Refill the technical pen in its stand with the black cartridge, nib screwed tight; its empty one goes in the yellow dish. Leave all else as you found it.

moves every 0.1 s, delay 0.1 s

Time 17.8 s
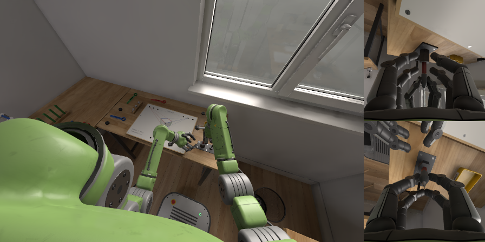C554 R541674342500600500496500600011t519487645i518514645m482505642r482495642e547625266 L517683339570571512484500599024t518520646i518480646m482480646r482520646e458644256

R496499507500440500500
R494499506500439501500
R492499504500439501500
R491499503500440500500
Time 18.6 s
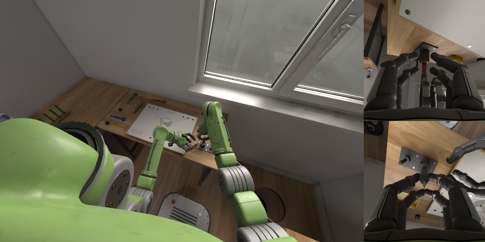C554 R536674346500600500401500486011t519487645i518514645m482505642r482495642e545618270 L517683339570571512484500599024t518520646i518480646m482480646r482520646e458644256

R493499493500439500500
R494499491500440500500
R496499490500440500500
R498499490500440500500
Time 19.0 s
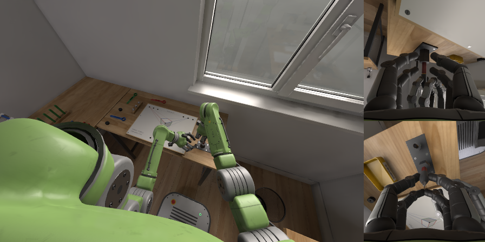C554 R532674344500600500447500415011t519487645i518514645m482505642r482495642e544616268 L517683339570571512484500599024t518520646i518480646m482480646r482520646e458644256

R500499489500439500500e501491492 Le500501501
R502499489500439500500 Le499496499
R504499490500439500500
R506499491500440500500t499530482m500468477r500532477
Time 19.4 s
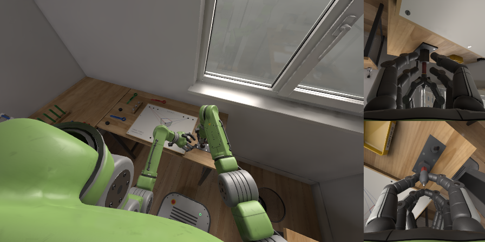C554 R532674340500600500530500404011t519487645i518514645m482505642r482495642e544613264 L518683339570571512484500599024t518520646i518480646m482480646r482520646e458644256

R507499493500440500500
R508499494500439500500
R509499495500439500500
R509499497500441500500
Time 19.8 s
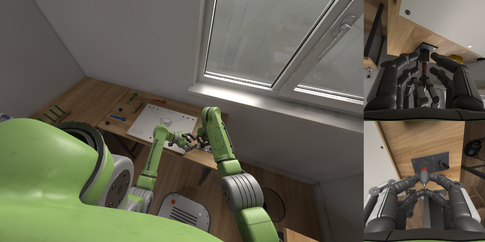C554 R534674338500600500592500460011t518487645i518514645m482505642r482495642e545610261 L518683339570571512484500599024t518520646i518480646m482480646r482520646e458644256

R508499499500448500500
R507500500500458500500t500523488i500466481m500475484r500525484
R504500500500475500500t500508497i500487496m500491496r500509496e501500502
Rt500499500i500500501m500500501r500500501e500502501
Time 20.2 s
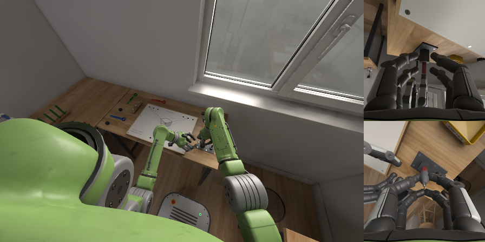C554 R538674338500600500595500532011t518487645i518514645m482505642r482495642e546608261 L518683339570571512484500599024t518520646i518480646m482480646r482520646e458644256

R501501499t500499500i500501500m500501500r500499500
R500501499500503500500t500499499i500501499m500501499r500499499
R498501498500516500500t500499500i500502499m500501499r500499499
R495500497500531500500t500498500m500502500r500498500
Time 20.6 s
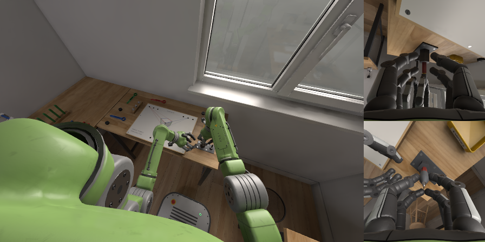C554 R538674338500600500592500539016t518484646i518516646m482507643r482493643e547608261 L518682339570571512484500599024t518520646i518480646m482480646r482520646e458644256

R493499498500546500500t500498500i500502500
R491499500500555500500m500502500r500498500
R491499502500560500500t500499500m500507502r500493502
R492499503500561500500t500499501i500501501m500509503r500491503
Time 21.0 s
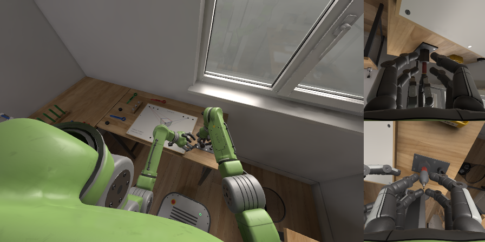C554 R535674338500600500598500481020t518482646i518518646m482509643r482491643e546611261 L518682339570571512484500599024t518520646i518480646m482480646r482520646e458644256

R493499505500561500500i500502501m500508503r500492503
R494499506500561500500t500499501m500505502r500495502
R496499507500561500500m500503501r500497501
R498499508500561500500
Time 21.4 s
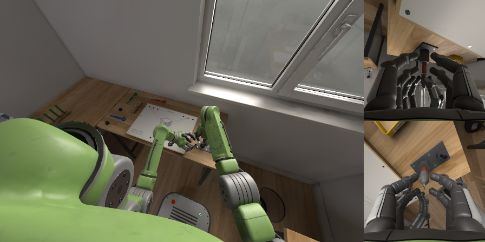C554 R532674340500600500550500413023t518481647i518520647m482518646r482482646e544614264 L518682339570571512484500599024t518520646i518480646m482480646r482520646e458644256

R500499508500561500500
R502499508500561500500m500501500r500499500
R504499507500561500500e501501508
R505499506500561500500e501502507 Le500498501
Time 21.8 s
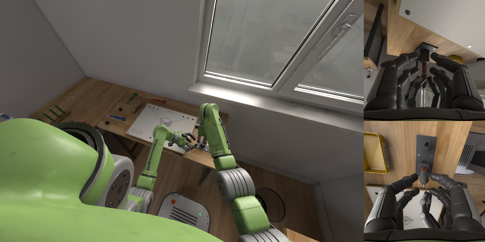C554 R532674343500600499466499406023t518480647i518520647m482519646r482481646e544617268 L518682339570571512484500599024t518520646i518480646m482480646r482520646e458644256

R507499505500561500500
R509500503500560500500
R509499502500560500500
R510499500500561500500
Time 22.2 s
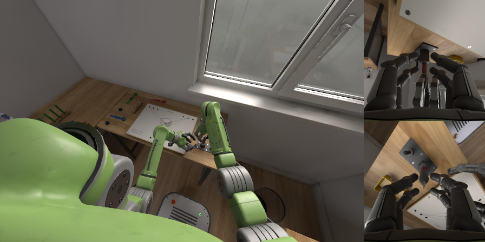C554 R535674346500600499406499465023t518480647i518520647m482520646r482480647e545619270 L518683339570571512484500599024t518520646i518480646m482480646r482520646e458644256

R510499498500561500500
R509499496500561500500
R508499494500561499500
R507499492500561499500
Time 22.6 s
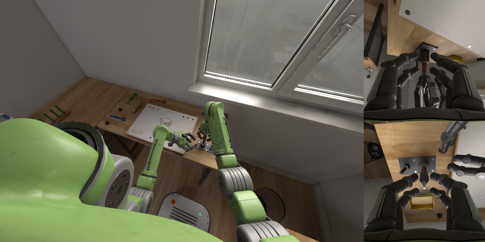C554 R538674346499600500412499548023t518480647i518520647m482520646r482480647e546622270 L518683339570571512484500599024t518520646i518480646m482480646r482520646e458644256

R505499491500561500500
R503499490500559500500
R502500491500552500500
R501500492500542500500t501503500i500497500m500497500r500503500
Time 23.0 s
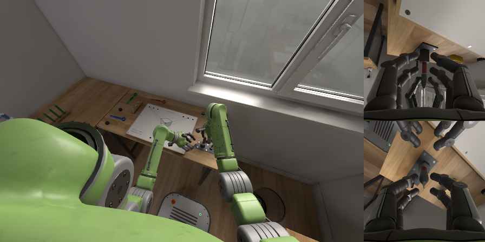C554 R541674343500600500479500598023t518480647i518520647m482520646r482480647e547626267 L518683339570571512484500599024t518520646i518480646m482480646r482520646e458644256

R500499495500525500500t501505500i500495500m500495500r500505500
R500499498500510500500t500505500i500495500
Rt500504500i500495500m500495500r500505500
Rt500507497i500490496m500491497r500509497
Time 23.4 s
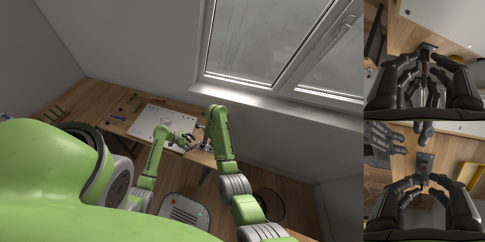C554 R541674341500600500519500598016t519484647i518516647m482516647r482484647e547628266 L518683339570571512484500599024t518520646i518480646m482480646r482520646e458644256

Rt500518491i500474487m500476488r500524488
Rt500527484i500462476m500466478r500534478
Rt500524487i500466480m500477485r500523485
Rt500523488i500466481m500478487r500522487
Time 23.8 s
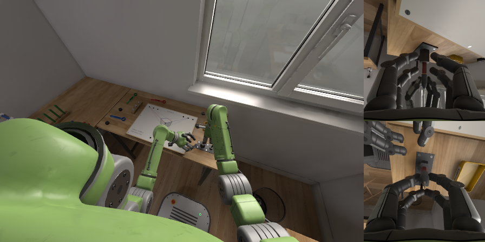C554 R541674341500600500519500598011t519487646i518514646m482505642r482495642e547628266 L518683339570571512484500599024t518520646i518480646m482480646r482520646e458644256

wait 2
R500499501500484500500t500529484i500458473m500470480r500530480e500494501 Le500501501
R500499504500467500500t500530482i500457470m500468478r500532478
R499499506500453500500m500468477r500532477
R498499507500445500500t500531482i500457470
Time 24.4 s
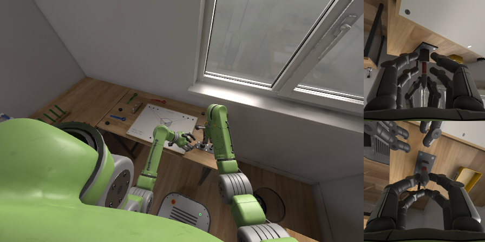C554 R541674342500600500497500600011t519487646i518514646m482505642r482495642e547627267 L518683339570571512484500599024t518520646i518480646m482480646r482520646e458644256

R496499507500440500500
R494499506500439501500
R492499505500439501500
R491499503500439500500
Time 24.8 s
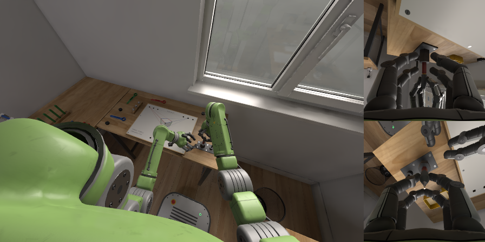C554 R539674345500600500425500567011t519487646i518514646m482505642r482495642e546623269 L518683339570571512484500599024t518520646i518480646m482480646r482520646e458644256

R491499501501439500500
R491499499501439500500e497490500 Le500501501
R491499497500440500500
R491499495500440500500
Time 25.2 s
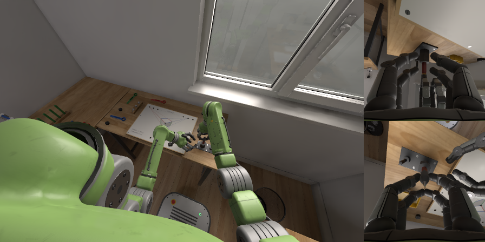C554 R536674346500600500401500486011t519487646i518514646m482505642r482495642e545620270 L517683339570571512484500599024t518520646i518480646m482480646r482520646e458644256

R492499493500439500500
R494499491500439500500
R496499490500439500500
R497499490500440500500
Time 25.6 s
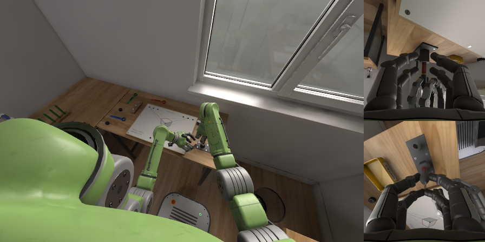C554 R532674344500600500446500416011t519487646i518514646m482505642r482495642e544617268 L517683339570571512484500599024t518520646i518480646m482480646r482520646e458645256

R499499489500439500500
R501499489500439500500
R504499490500439500500e502491492 Le500501501
R506499491500439500500e503489493 Le499497499
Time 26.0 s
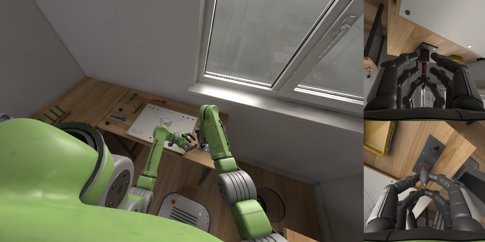C554 R532674340500600500529500404011t519487646i518514646m482505642r482495642e544616264 L518683339570571512484500599024t518520646i518480646m482480646r482520646e458645256

R507500493500440500500
R508500494500439500500
R509499495500439500500
R510499497500441500500
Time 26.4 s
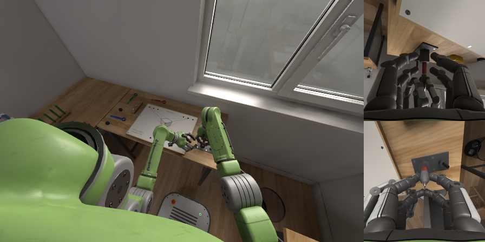C554 R534674338500600500592500460011t519487646i518514646m482505642r482495642e545612261 L518683339570571512484500599024t518520646i518480646m482480646r482520646e458645256

R509499499500448500500
R507499500500458500500t500524487i500465479m500475484r500525484
R504500500500475500500t500508497i500487495m500491496r500509496
R502500500500490500500t500499500i500500501m500500501r500500501
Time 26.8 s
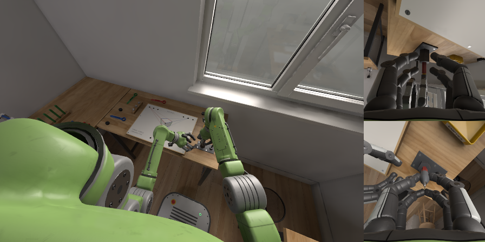C554 R538674338500600500595500532011t519487646i518514646m482505642r482495642e547609261 L518683339570571512484500599024t518520646i518480646m482480646r482520646e458645256

R501501499t500499500i500501500m500501500r500499500
R500501499500503500500t500499499i500501499m500501499r500499499
R498501498500515500500t500499499i500502499m500501499r500499499
R496500498500530500500t500497500i500504500m500503500r500497500
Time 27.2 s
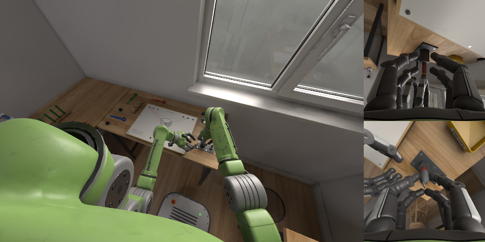C554 R538675338500600500592500539016t519484646i518516646m482507643r482493643e547609261 L518683339570571512484500599024t518520646i518480646m482480646r482520646e458645256

R493499498500544500500t500497500
R491498499500553500500i500502500m500505501r500495501
R491499501500557500500t500499500m500507502r500493502
R492499503500558500500t500499501m500508503r500492503e497505505
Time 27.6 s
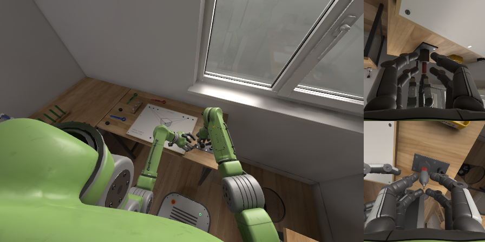C554 R535675338500600500599500484022t519481646i518520646m482510643r482490643e546612261 L518683339570571512484500599024t518520646i518480646m482480646r482520646e458645256

R493499504500558500500m500506502r500494502e497502507
R494499505500558500500m500504501r500496501e497504507 Le500498500
R496499507500558500500
R497499507500558500500m500502501r500498501
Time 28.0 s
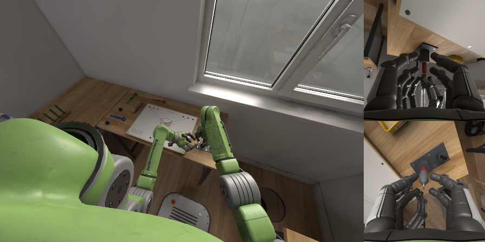C554 R533674339500600500555500417023t519480647i518520646m482518646r482482646e545613263 L518683339570571512484500599024t518520646i518480646m482480646r482520646e458644256

R499500507500558500500
R501498508500558500500
R503498508500558500500
R504499507500558499500
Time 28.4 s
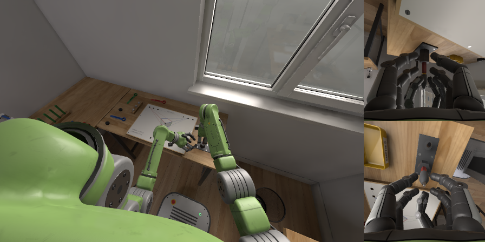C554 R532675343500600499476499403023t519480647i518520646m482520647r482480647e544616267 L518683339570571512484500599024t518520646i518480646m482480646r482520646e458644256

R506499505500558499500
R508499504501558500500
R509499502501558500500
R509499501500558500500
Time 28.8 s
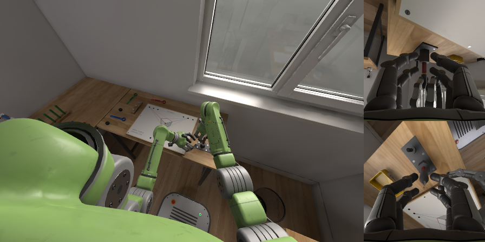C554 R534674346500600500413500451023t519480647i518520646m482520647r482480647e545619270 L518683339570571512484500599024t518520646i518480646m482480646r482520646e458644256

R509499499500558500500
R509499498500557500500
R508499497500550500500
R506499497500540500500
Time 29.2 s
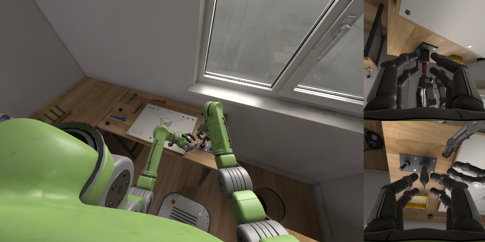C554 R538674346500600500405500531023t519480647i518520646m482520647r482480647e546622270 L518683339570571512484500599024t518520646i518480646m482480646r482520646e458644256

R503499497500523500500
R501499498500509500500
hold
hold
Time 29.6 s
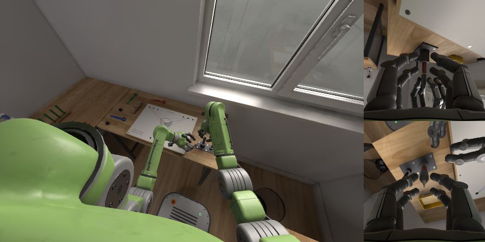C554 R539674345500600500423500564023t519480647i518520646m482520647r482480647e546624270 L517683339570571512484500599024t518520646i518480646m482480646r482520646e458644256

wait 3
R500499498500501500500
R499500497500503500500t500503500i500498501m500497500r500503500
Rt500505500i500496501m500495500r500505500
Rt500505500i500496500m500495500r500505500
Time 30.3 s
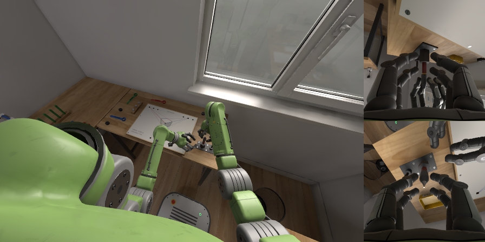C554 R539674345500600500424500565022t519481647i518519646m482520647r482480647e546624269 L518683339570571512484500599024t518520646i518480646m482480646r482520646e458644256

Rt500505500i500494500m500494500r500506500
Rt500501500i500497500m500494500r500506500
Ri500499500m500494500r500506500
Rm500494500r500506500
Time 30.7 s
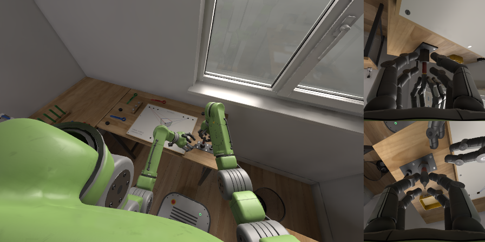C554 R539674345500600500425500566015t519485647i518516648m482513647r482487647e546624269 L518683339570571512484500599024t518520646i518480646m482480646r482520646e458644256

Rm500494500r500506500
Rt500502499i500497499m500498499r500502499
Rt500512496i500482493m500486493r500514493
Rt500521490i500469484m500474483r500526483
Rt500527485i500462476m500466476r500534476
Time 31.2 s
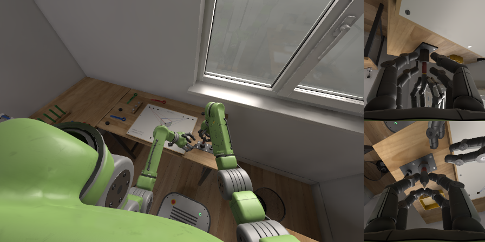C554 R539674345500600500425500566012t519486647i518514647m482505645r482495645e546624269 L518683339570571512484500599024t518520646i518480646m482480646r482520646e458644256

hold
hold
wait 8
R500500499501497500500
R498499501501484500500
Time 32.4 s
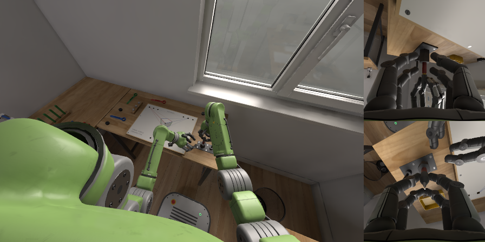C554 R539674345500600500424500566011t519487646i518514646m482505645r482495645e546624269 L518683339570571512484500599024t518520646i518480646m482480646r482520646e458644256

R496499502500468500500e498491503 Le500501501
R494499502500453500500
R492499501500444500500
R491499500500439500500
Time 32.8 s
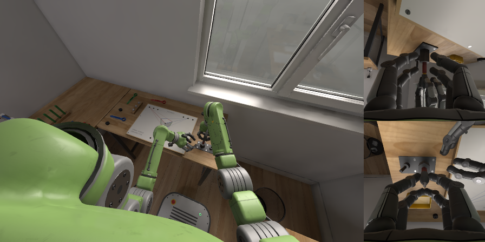C554 R537675346500600500402500521011t519487646i518514646m482505645r482495645e546622270 L517683339570571512484500599024t518520646i518480646m482480646r482520646e458645256

R491499498500438500500
R491499495500438500500
R492498493500438500500
R494498492500438500500
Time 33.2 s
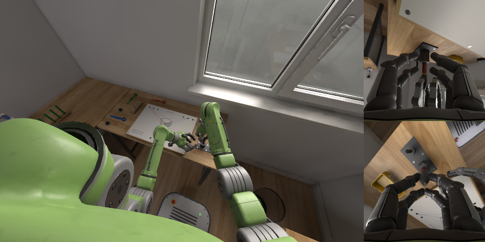C554 R533674345500600500422500438011t519487646i518514646m482505645r482495645e544619270 L517683339570571512484500599024t518520646i518480646m482480646r482520646e458645256

R495498491500438500500e499491493 Le500501501
R497498490500438500500e500490492 Le500502501
R499498489500438500500
R502498489500438500500
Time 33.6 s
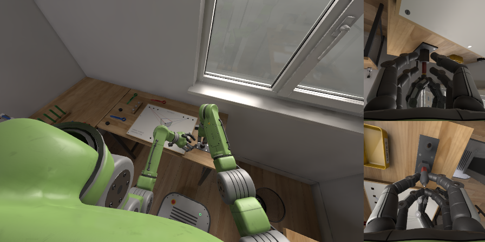C554 R532674342500600500498500400011t519487646i518514646m482505645r482495645e544616266 L517684339570571512484500599024t518520646i518480646m482480646r482520646e458645256

R503498490500437500500
R505497491500437500500
R507497492500438500500
R508497494500438500500
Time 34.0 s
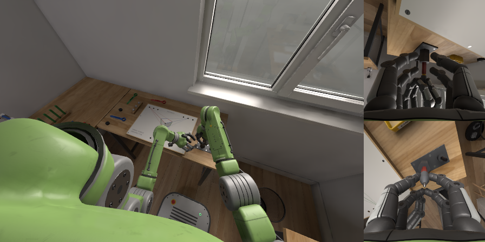C554 R533674338500600500576500435011t519487646i518514646m482505645r482495645e545614262 L517683339570571512484500599024t518520646i518480646m482480646r482520646e458645256

R509497496500439500500
R509497498500447500500
R507498498500457500500e502489500 Le500501501
R504498499500475500500
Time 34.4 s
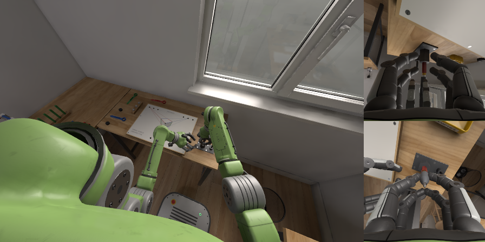C554 R537673338500600500600500509011t519487646i518514646m482505645r482495645e546610261 L518683339570571512484500599024t518520646i518480646m482480646r482520646e458645256

R502499499500490500500
hold
hold
R500490499
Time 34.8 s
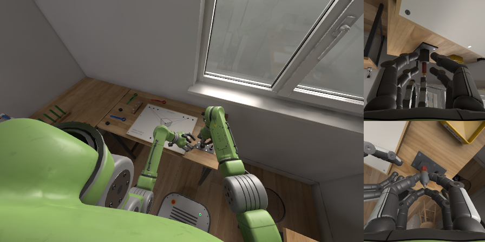C554 R537673337500600500597500525011t519487646i518514646m482505645r482495645e546608261 L518684339570571512484500599024t518520646i518480646m482480646r482520646e458645256

R501482496
R504482483e502499485
R508491468e505511471 Le500500501
R512502455e506522460 Le500499501
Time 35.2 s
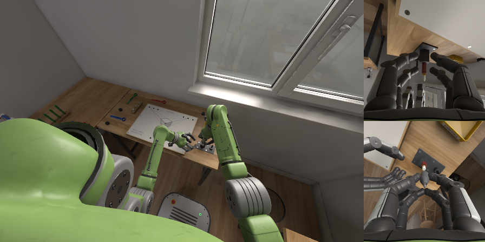C554 R538667333500600501597500524011t519487646i518514646m482505645r482495645e547607258 L518683338570571512484500599024t518520646i518480646m482480646r482520646e458645256

R513513452e506528457 Le500498501
R510532463e504530467 Le500498501
R505547479e502528481 Le500498500
R502553492
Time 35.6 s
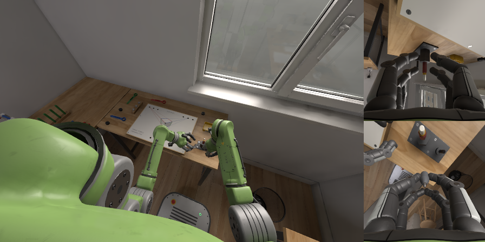C554 R543675318500600501597500524011t519487646i518514646m482505645r482495645e549617243 L517683339570571512484500599024t518520646i518480646m482480646r482520646e458645257

R501550498
R500538499
R499525498
R500514498
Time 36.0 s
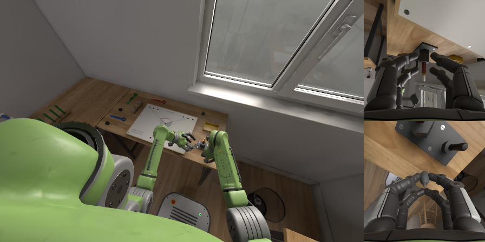C554 R543693317500600500597500524011t519487646i518514646m482505645r482495645e549625240 L518683339570571512484500599024t518520646i518480646m482480646r482520646e458644256

R500510498
hold
hold
R500500500i501463478
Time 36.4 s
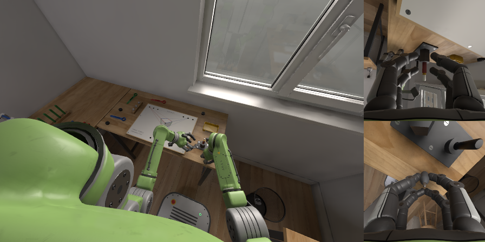C554 R543697317500600500597500524011t519487646i518514646m482505645r482495645e549627240 L518683339570571512484500599024t518520646i518480646m482480646r482520646e458644256

hold
Rt499520490i501470485m500474485r500526485 L501500499t500498500i500502500m500502500r500498500
Rt500507497i500489496m500491496r500509496 L505502500t500496500i500504500m500504500r500496500
R500499499t500499500i500501500m500501500r500499500 L510504501t500496500
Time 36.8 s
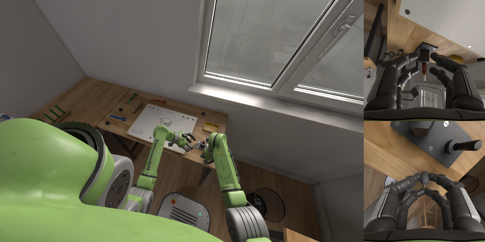C554 R543697317500600500597500524011t518487646i518514647m482505645r482495645e549627240 L518683339570571512484500599022t518519646i518481646m482481646r482519646e458644256

L513506502t500496500i500504500m500504500r500496500
R500499499t500499500i500501500m500501500r500499500 L514506502t500496500i500504500m500504500r500496500
Rt500498500i500501500m500501500r500499500 L513505501t500496500i500504500m500504500r500496500
R500496499t500494500i500505500m500507500r500493500 L512504501t500496500i500504500m500504500r500496500
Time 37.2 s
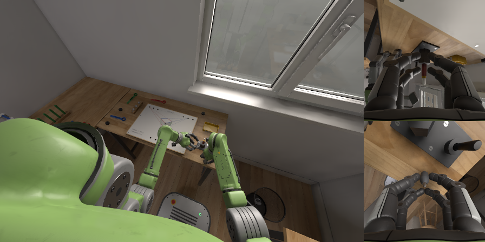C554 R543697317500600500597500524016t519484647i518517647m482507646r482493646e549627240 L523686340570571512484500599011t518513646i518486646m482486646r482514646e458644258

R500488499t500491499i500508499m500513500r500487500 L511503501t500496500i500504500m500504500r500496500
R500477499t500495500i500505500m500512501r500488501 L510501501t500496500i500504500m500504500r500496500
R500464499t500499500i500501500m500508501r500492501 L509500500t500496500i500504500m500504500r500496500
R500454500 L509499500t500496500i500504500m500504500r500496500
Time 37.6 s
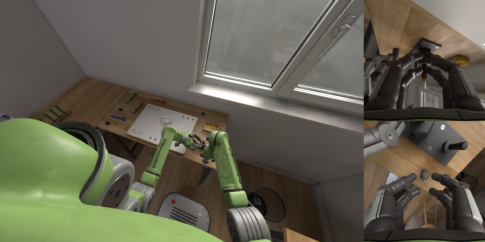C554 R543690317500600500597500524030t519477646i518523647m482519646r482481646e549625240 L528687341570571512484500599002t518508646i518490646m482490646r482510646e459645260

R499448504i500499500m500502500r500498500 L508500500t500497500i500504500m500504500r500496500
R497449511t500502500i500497500m500498500r500502500 L507500500t500500499i500501500m500501500r500499500
R493461527i500496499m500496499r500504499 L507500500t500495497i500508496m500508496r500492497
R491476542t500510496i500484494m500484494r500516494 L507499500
